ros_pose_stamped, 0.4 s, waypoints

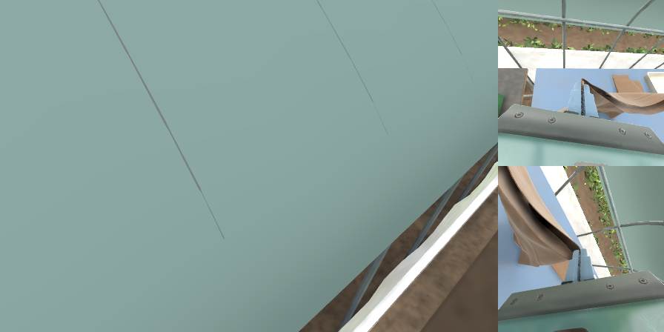R 515 -155 488, 80 1 -61, 59 -23 77, 2. L 532 169 546, 77 -21 -60, -26 -96 -1, 3. Base. Camera 1344 -1074 1065, -57 49 -66, 64 77 2
right_pose: {position: {x: 0.5148, y: -0.1554, z: 0.4881}, orientation: {x: 0.701, y: 0.558, z: 0.350, w: 0.273}}
right_gripper: {position: 0.0019}
left_pose: {position: {x: 0.5317, y: 0.1688, z: 0.5462}, orientation: {x: 0.886, y: -0.121, z: 0.444, w: 0.056}}
left_gripper: {position: 0.0031}
base: {forward: 0.0000, left: 0.0000, turn_left: 0.000}

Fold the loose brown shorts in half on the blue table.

right_pose: {position: {x: 0.5094, y: -0.1578, z: 0.5263}, orientation: {x: 0.658, y: 0.620, z: 0.311, w: 0.294}}
right_gripper: {position: 0.0000}
left_pose: {position: {x: 0.5161, y: 0.1854, z: 0.5371}, orientation: {x: 0.891, y: -0.154, z: 0.422, w: 0.069}}
left_gripper: {position: 0.0000}
base: {forward: 0.0000, left: 0.0001, turn_left: 0.000}
